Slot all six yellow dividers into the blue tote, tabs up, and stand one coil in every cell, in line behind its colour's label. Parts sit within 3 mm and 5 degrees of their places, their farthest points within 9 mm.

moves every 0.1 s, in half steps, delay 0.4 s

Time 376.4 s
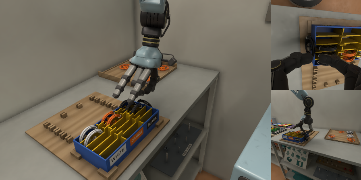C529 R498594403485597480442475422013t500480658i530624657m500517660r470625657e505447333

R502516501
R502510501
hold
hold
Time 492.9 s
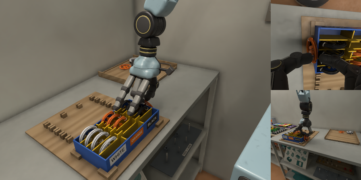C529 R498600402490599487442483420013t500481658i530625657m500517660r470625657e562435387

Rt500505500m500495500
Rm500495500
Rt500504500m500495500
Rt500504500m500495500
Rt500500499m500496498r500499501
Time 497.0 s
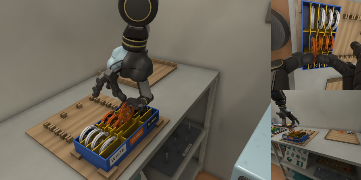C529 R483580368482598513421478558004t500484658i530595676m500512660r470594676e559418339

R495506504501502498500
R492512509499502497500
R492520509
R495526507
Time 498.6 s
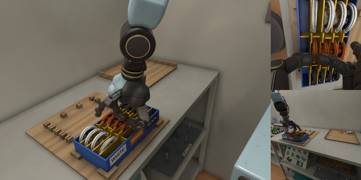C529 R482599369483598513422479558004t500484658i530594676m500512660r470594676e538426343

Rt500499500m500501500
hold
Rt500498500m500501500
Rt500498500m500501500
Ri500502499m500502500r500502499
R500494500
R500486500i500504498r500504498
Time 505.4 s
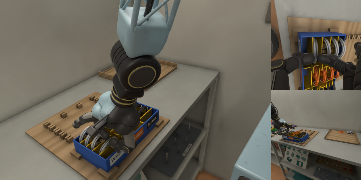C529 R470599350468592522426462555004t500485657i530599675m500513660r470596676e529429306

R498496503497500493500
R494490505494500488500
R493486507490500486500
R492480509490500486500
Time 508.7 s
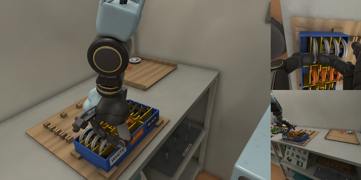C529 R469599351483598513421479558004t500485657i530597676m500513660r470594676e530428326

Rt500500501m500499500
Rt500499500m500501500
hold
Rt500498500m500502501
hold
R500498500
R501492498m500501500
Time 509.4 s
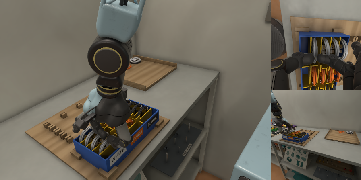C529 R469599351483598513421479558005t500484657i530597676m500513659r470594676e529428326

R502480504500498500500
R504464515503496499500i500514492r500515492
R504460539506488499500t500498500i500520488m500502500r500520489
R504466568509478497500i500520487r500523485
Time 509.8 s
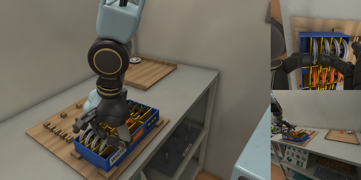C529 R469599351483598513421479558008t500483657i530597676m500514660r470594676e530428325

R506476597512472496500t500498501i500514490r500516489
R506486611512474496500i500510492r500511491
R508492615511478498500
R507496617509480497500i500503497r500502498
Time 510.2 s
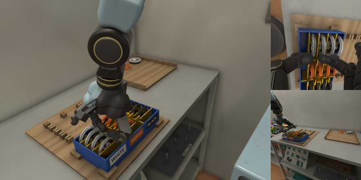C529 R470593356483598514418478553010t500482657i530611668m500516660r470609669e536424328

R507500619508482498500i500502498
R507502619508484498500r500503497
R507504619508486498500i500504497r500505496
R507504619508486498500
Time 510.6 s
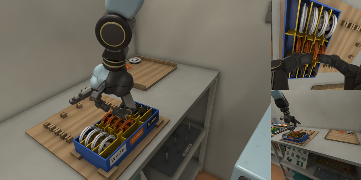C529 R471590378482597518409477535013t500481658i530623658m500517660r470620661e538425340

R507506619507488500500i500502498r500503497
R508506618507488500500r500504496
R508508618507488500500
R508508618508486498500
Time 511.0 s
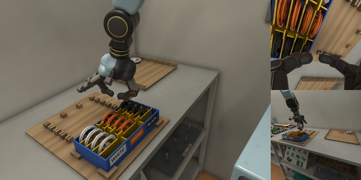C529 R472591402482596521406477523013t500480658i530623658m500517660r470620661e539428354

R510508619506486499500
R508510618506488499500
R510510619507488500500
R507512617507488500500
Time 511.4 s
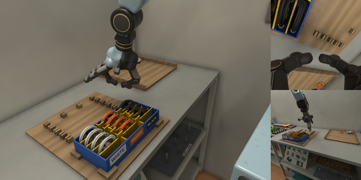C529 R473592426480595523404477514013t500480658i530625657m500517660r470621661e541433370

R507512617507488500500
R508512618507488500500
R508512618507486500500
R508512618508486498500
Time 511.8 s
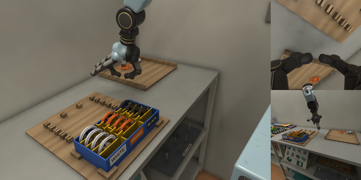C529 R475594450479595525403478503013t500480658i530625657m500517660r470621660e545440386

R508514618507486500500
R505516615507486500500
R508516618507486500500
R507518617508486498500
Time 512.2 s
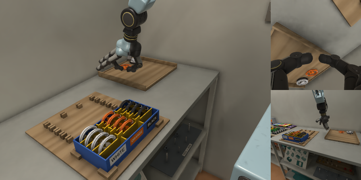C529 R476597474478594527403479493013t500480658i530625657m500517660r470621660e551450402

R507518617510484500500
R507520617510482500500
R509522613510482500500
R505524608511480498500
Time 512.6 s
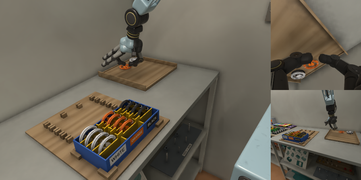C529 R478600498476593528404480483013t500480658i530625657m500517660r470621660e556463416

R503520590510482500500
R502514564507488500500
R502506536504494501500
R496502512
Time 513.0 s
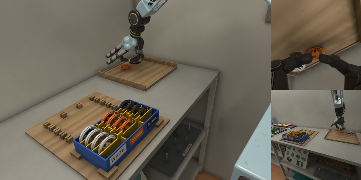C529 R479604522473592530406482470013t500480658i530625657m500517660r470621660e561480429

R497500501
hold
hold
hold
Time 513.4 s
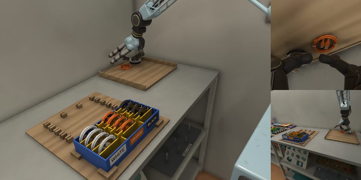C529 R480607534471591531409484462013t500480658i530625657m500517660r470621660e563488433

hold
hold
R498498499
hold
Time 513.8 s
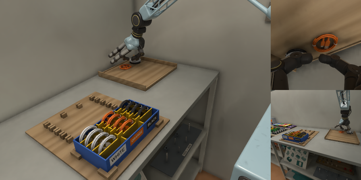C529 R480607534471590531409484462013t500480658i530625657m500517660r470621660e563488433

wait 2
R499508502
R499518502
R498530503502498501500
R498536503
R499536502
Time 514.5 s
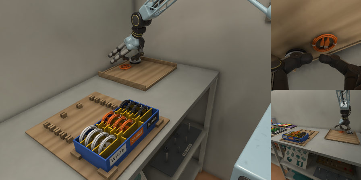C529 R479607534471590531409484462013t500480658i530625657m500517660r470621660e563488433

R500532500
R500522500
R502514501
hold
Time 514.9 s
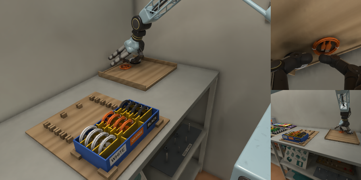C529 R479613534471590532409484461013t500480658i530625657m500517660r470621660e562492435

Rm500501501
hold
hold
Rt500504500m500498501r500504496
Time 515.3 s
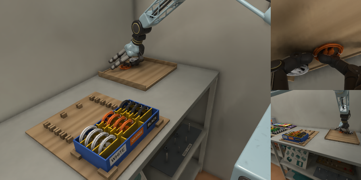C529 R479616534470590532409484461013t500480658i530625657m500516659r470621660e562494435

Rt500505500m500496501
Rt500505500
Rt500505500m500496501r500504496
Rt500499499m500500501
Rt500501498i500498502m500496498r500503497
R498500499i500494505m500495497r500501499
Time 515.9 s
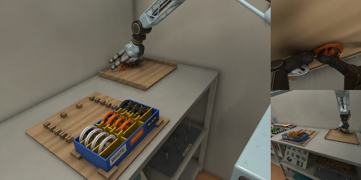C529 R479617534470590532409484461006t500484658i530625657m500514660r470620661e562494435

R500490500t500503499i500493506r500500499
R501468498501502498500r500499500
R505438496501506498500t500504498i500492506m500495498r500498501
R506410492500510500500i500492506r500498502
R512392489500514500500t500503498i500492506r500499501
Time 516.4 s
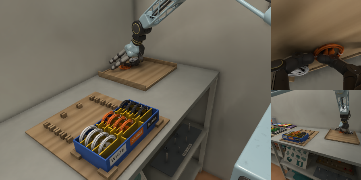C529 R479617534470590532409484461005t500484658i530621660m500513659r470618663e562494435

R520386482500518500500i500492505r500499501
R528388473498522499500i500493504e508410450
R543412459498528499500t500504498i500494503m500493497r500497502
R559450446498534499500i500493504m500492496
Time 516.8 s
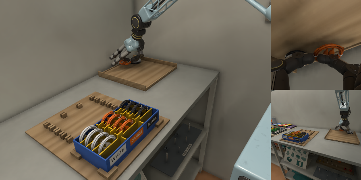C529 R480604533472590534408485465005t500485658i530613667m500513660r470612668e562482430

R564502440498534499500t500505497i500493504m500491495r500498501
R558554448498532499500t500506496i500493503m500490494r500498501
R545596463498528499500t500507496m500489494r500497502
R530614475498522499500i500497501r500495503
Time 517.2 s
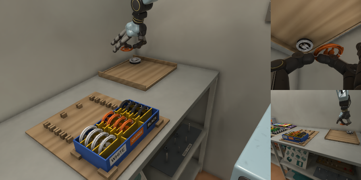C529 R487584527478590538403485481005t500485658i530604672m500513660r470610669e562463418

R517610483498518499500i500498501m500488494
R511600488498514499500r500498501
R505582493501510498500r500498501
R503558495501506498500
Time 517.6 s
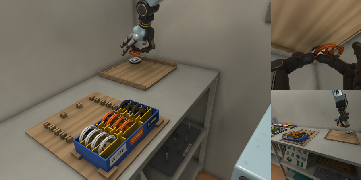C529 R498595518487590541401484503005t500484658i530596675m500513660r470607671e554461413

R499532497
R501518498m500490494r500498501
R500516500t500503498m500495497r500499500
Rt500499500i500497501m500499500r500501500
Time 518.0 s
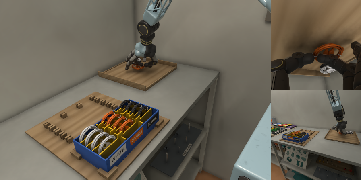C529 R500614516491590542402485512005t500484658i530595676m500512660r470603673e544469416

Rm500501500
Rr500501500
Rt500498500m500502500
Ri500498501m500502500r500501499
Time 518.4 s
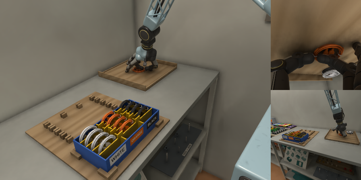C529 R501617516489590542402483512005t500484658i530598674m500513660r470601674e546470417

Rt500496500i500498502m500504500r500500499
Rm500504500
Rt500497500i500497502m500504500
Rt500497500i500496503m500502500
R496504499i500495503m500500501
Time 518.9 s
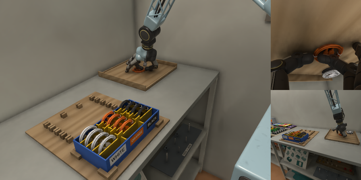C529 R501617516489590542402482512008t500483658i530598674m500514660r470603673e546470417

R497496501m500499500r500500501
R497486498499504494500t500501501i500497501
R498476496497510493500
R496472495495520497500i500497501
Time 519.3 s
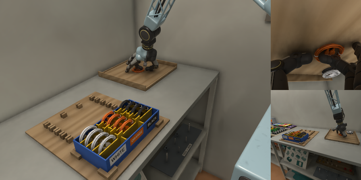C529 R501617516489590542402482512015t500480658i530598675m500518660r470603672e546470417

R493476493492530497500t500501500i500514493r500506496
R494482491491536499500i500519490r500515489
R494484488490538500500i500519489
R495484489490538500500i500513491
